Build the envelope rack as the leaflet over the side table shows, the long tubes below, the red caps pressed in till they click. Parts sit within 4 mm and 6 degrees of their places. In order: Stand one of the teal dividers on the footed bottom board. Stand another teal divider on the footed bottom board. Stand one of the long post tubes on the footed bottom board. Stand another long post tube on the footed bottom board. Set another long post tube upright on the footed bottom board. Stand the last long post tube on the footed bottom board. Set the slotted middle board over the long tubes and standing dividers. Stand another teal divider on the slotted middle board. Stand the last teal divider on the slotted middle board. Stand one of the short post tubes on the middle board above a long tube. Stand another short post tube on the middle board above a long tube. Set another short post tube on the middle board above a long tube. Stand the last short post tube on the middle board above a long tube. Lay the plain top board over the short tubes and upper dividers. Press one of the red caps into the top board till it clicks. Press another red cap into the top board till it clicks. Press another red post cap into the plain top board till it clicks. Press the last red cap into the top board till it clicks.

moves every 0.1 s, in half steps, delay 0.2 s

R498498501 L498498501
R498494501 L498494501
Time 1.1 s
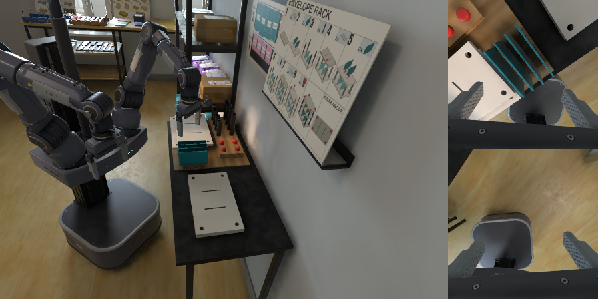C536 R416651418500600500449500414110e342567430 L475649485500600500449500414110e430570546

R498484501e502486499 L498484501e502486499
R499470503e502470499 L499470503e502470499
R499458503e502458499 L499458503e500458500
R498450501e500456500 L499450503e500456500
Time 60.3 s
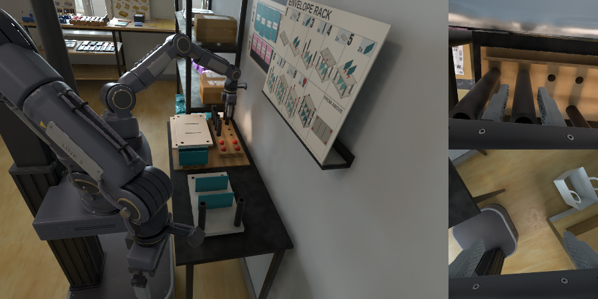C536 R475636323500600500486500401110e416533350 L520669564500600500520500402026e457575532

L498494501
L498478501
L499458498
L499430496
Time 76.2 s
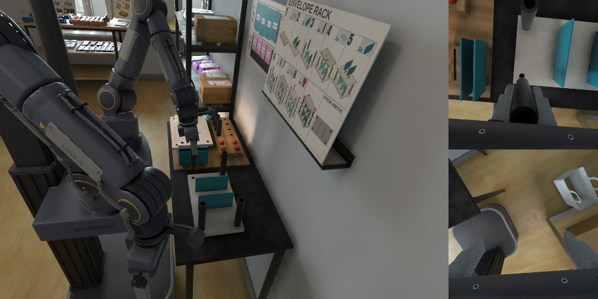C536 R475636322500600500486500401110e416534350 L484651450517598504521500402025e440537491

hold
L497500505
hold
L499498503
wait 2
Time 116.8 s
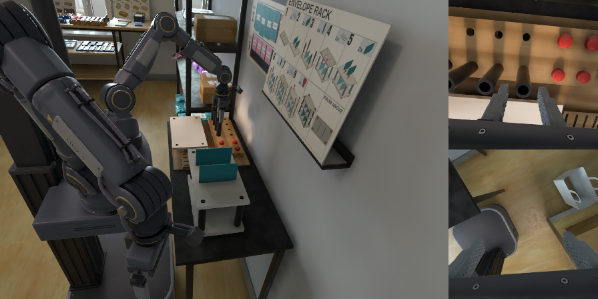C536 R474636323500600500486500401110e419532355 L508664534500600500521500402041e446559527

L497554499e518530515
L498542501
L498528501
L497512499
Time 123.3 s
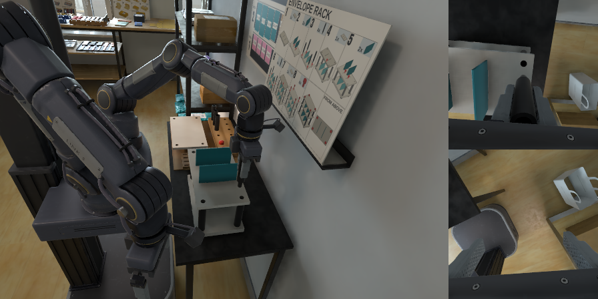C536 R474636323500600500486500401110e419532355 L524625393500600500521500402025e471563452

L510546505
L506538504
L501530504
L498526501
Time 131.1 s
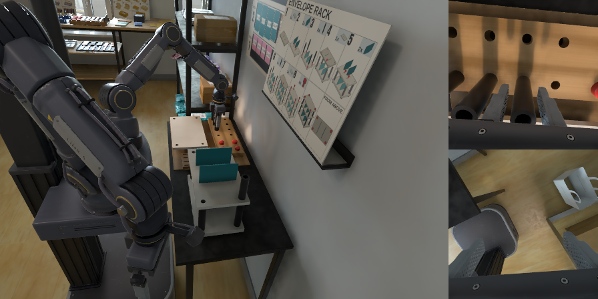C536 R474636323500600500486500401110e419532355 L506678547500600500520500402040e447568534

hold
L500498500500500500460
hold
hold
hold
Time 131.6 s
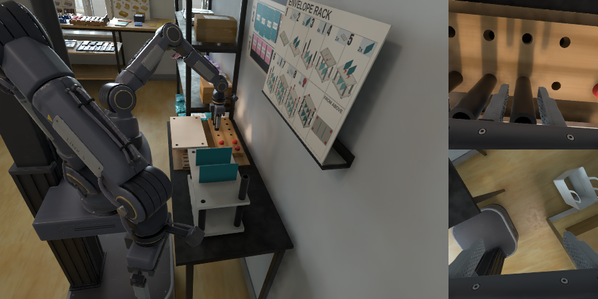C536 R474636323500600500486500401110e419532355 L506678547500600500521500402040e448568534

L497498499
hold
L497488499
L498468501
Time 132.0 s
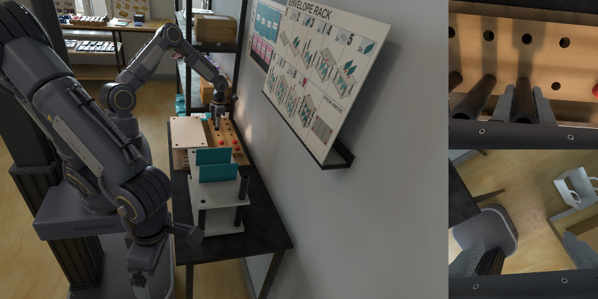C536 R474636323500600500486500401110e419532355 L506678547500600500520500402025e447568534

L499440498
L499414492
L498406473
L495416447e470454472
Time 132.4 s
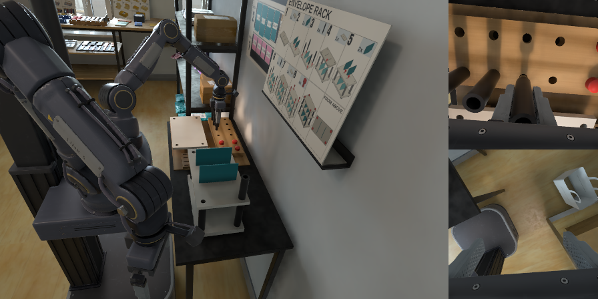C536 R474636323500600500486500401110e419532355 L506669547500600500521500402025e445564533

L494430424
L493442406
L492450402
L492450397
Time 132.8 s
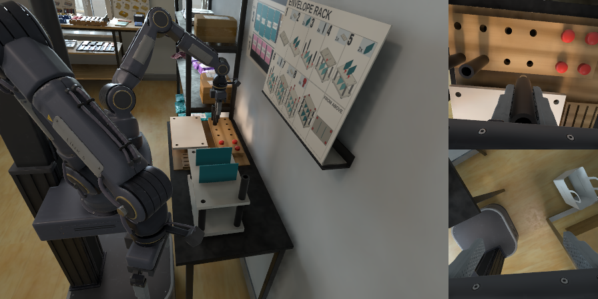C536 R474636323500600500486500401110e419532355 L505651532500600500520500402025e438552524

L492450397
L492450396
L493450399
L493450399
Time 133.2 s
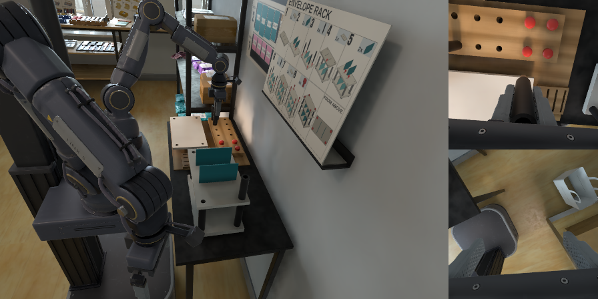C536 R474636323500600500486500401110e419532355 L503642513500600500521500402025e435546518

L493450399
L493450399
L493450399
L492450397
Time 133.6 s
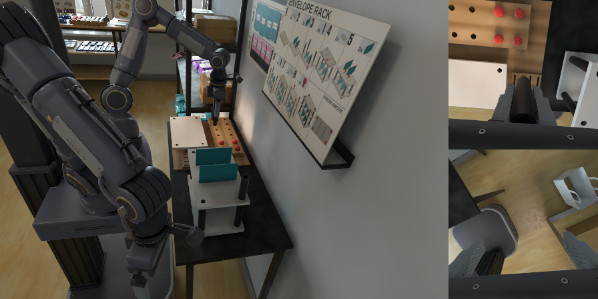C536 R474636323500600500486500401110e419532355 L502631491500600500521500402025e433541511

L492450397e514494479
L491452400e520498479
L491452400
L491452400
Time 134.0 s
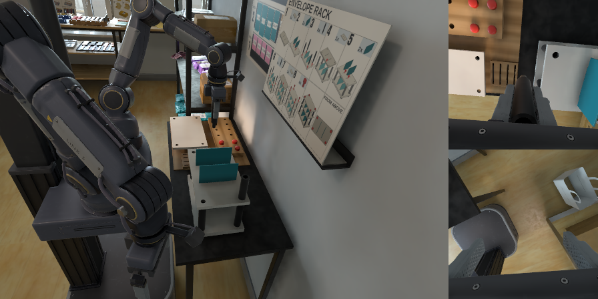C536 R474636323500600500486500401110e419532355 L501621469500600500521500402025e435539506

L493454399
L492456396
L492466396
L490476392
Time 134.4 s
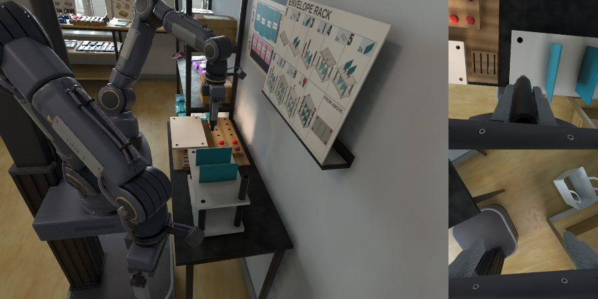C536 R474636323500600500486500401110e419532355 L499610444500600500521500402025e442539496

L492486391
L492492389
L492500391
L492506391e541522424
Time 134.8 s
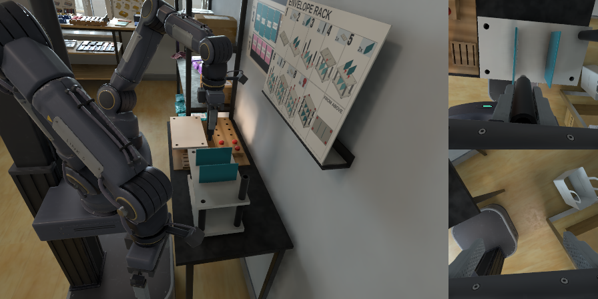C536 R474636323500600500486500401110e419532355 L498606424500600501521501402025e448540486

L492520396e537528425
L491540400
L491556415
L494564435
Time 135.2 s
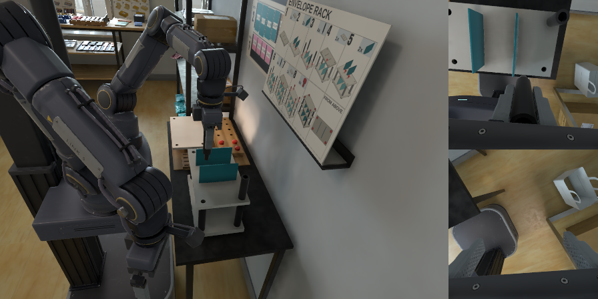C536 R474636322500600500486500401110e419532355 L496611398500600501521501402025e458547465

L495560459
L496546480
L496528495
hold
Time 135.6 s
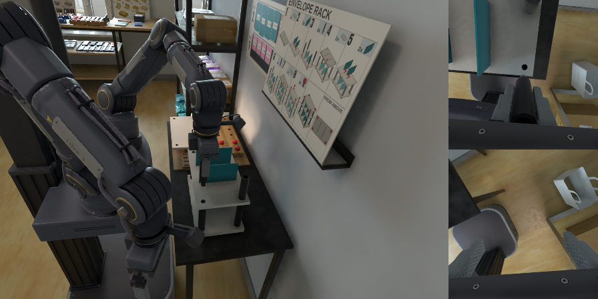C536 R474636322500600500486500401110e419532355 L496622388500600500521500402025e461551457

L499500503
hold
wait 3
L497498505
hold
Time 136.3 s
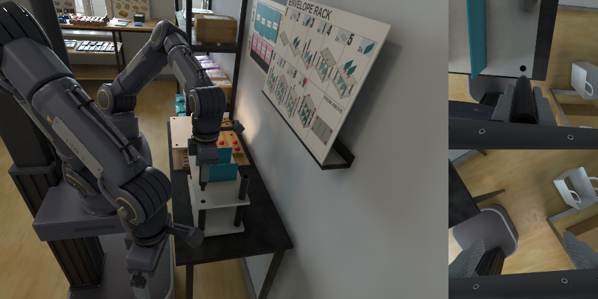C536 R474636323500600500486500401110e419532355 L496625387500600500520500402025e462552457

hold
hold
L499518503500500500506
L499538503
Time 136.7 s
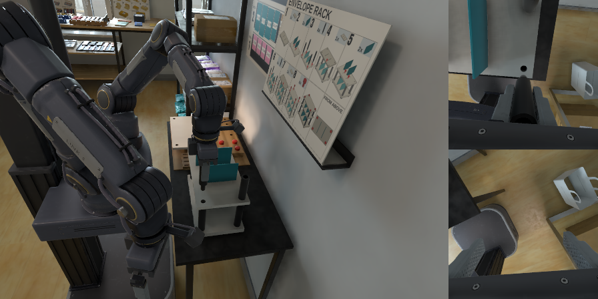C536 R474636323500600500486500401110e419532355 L496625388500600500521500402025e462552457

L499548503
L498546501
L496538501
L498526501
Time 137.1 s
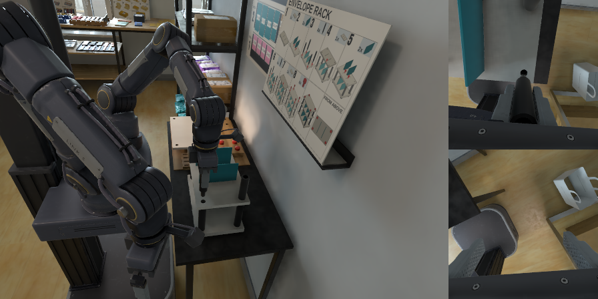C536 R474636323500600500486500401110e419532355 L496635388500600500520500402025e464554456

L499524503e512512498
L499526503500500500506
L497538503
L497546503502500499506
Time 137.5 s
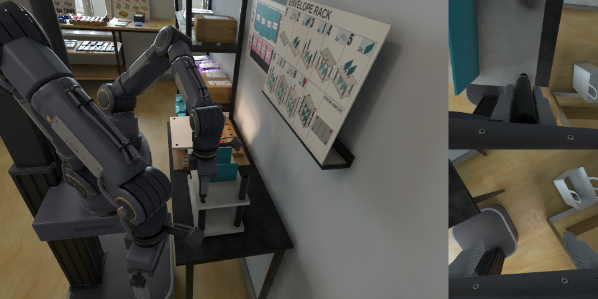C536 R474636323500600500486500401110e419532355 L496638388500600500521500402025e466555456

L495538504
hold
hold
hold
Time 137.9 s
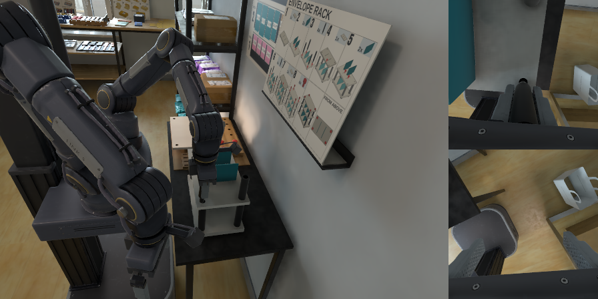C536 R474636323500600500486500401110e419532355 L496643388501600500521500402025e466556455

L495500504
L494488502
L496476501
L496470501
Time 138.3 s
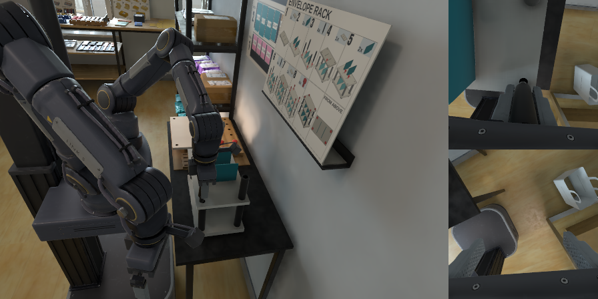C536 R474636322500600500486500401110e419532355 L496642388500600501521500402025e466556455

L497478503
hold
L498498501
hold
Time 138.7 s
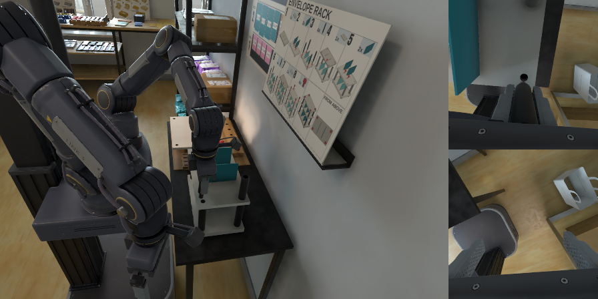C536 R474636323500600500486500401110e419532355 L496638388500600501521500402025e465555456

hold
hold
hold
hold
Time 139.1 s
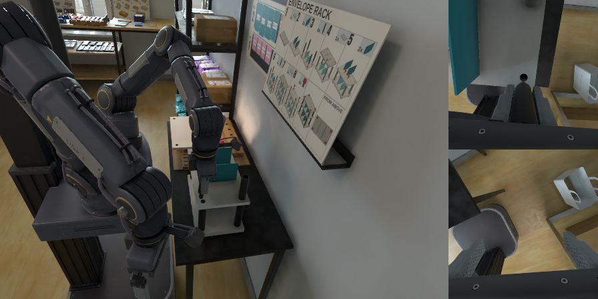C536 R474636323500600500486500401110e419532355 L496638388500600501521500402025e465555455

hold
hold
L499500503
L501508502
L501518502498500501500
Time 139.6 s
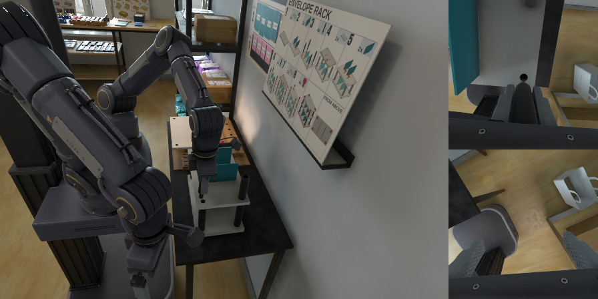C536 R474636323500600500486500401110e419532355 L496638388500600501521500402025e465555455

L501522502
L499516503
L498508501
L498502501
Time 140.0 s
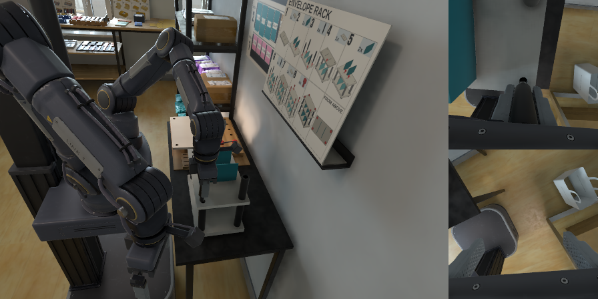C536 R474636323500600500486500401110e419532355 L496642388500600500521500402025e466556455

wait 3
L496512501
L496524501
L497534503
L497536503
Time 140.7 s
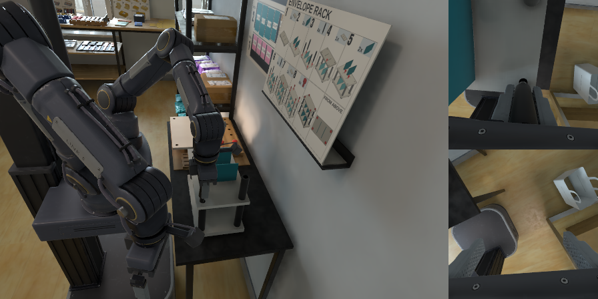C536 R474636323500600500486500401110e419532355 L496643388500600500521500402025e466556455

L497534503
hold
hold
hold
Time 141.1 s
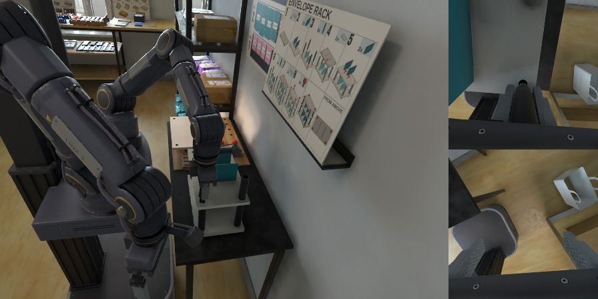C536 R474636323500600500486500401110e419532355 L497644387500600499521499402025e467557454

hold
hold
L497524503
L497512503
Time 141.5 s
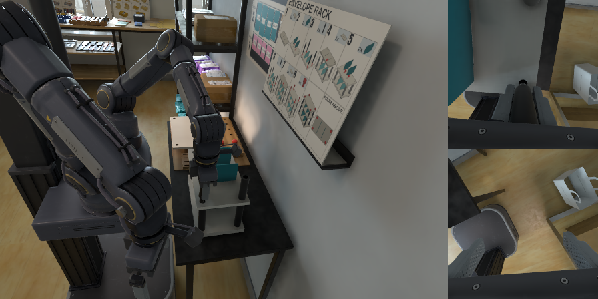C536 R474636323500600500486500401110e419532355 L497644387500600500521500402025e467557454

L497498503
L496484501e500496506
L496474501
L497472503
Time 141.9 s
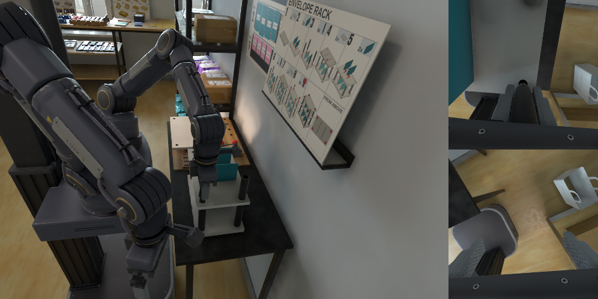C536 R474636322500600500486500401110e419532355 L497644388500600500521500402025e466557455

L497484503
L498492501
hold
hold
